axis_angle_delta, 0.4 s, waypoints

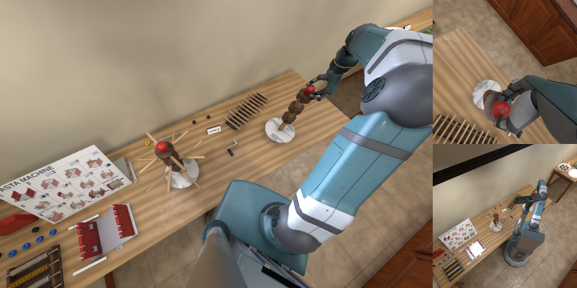R 650 42 1231, 29 53 -80, -39 -70 -60, 32, tips 10 22 124, 25 66 125, 6 72 126. Base. Camera -5 199 1737, 38 19 -90, 45 -89 0

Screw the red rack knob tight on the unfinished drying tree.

position: 0.0 0.2 -0.2; rotation: 0.00 0.00 -1.00 11.5; gripper: 1.8; thumb: 1.0 3.9 -1.5; index: -0.3 -1.4 -0.5; middle: 0.0 -2.2 -0.8
base: 0.0 0.0 0.0
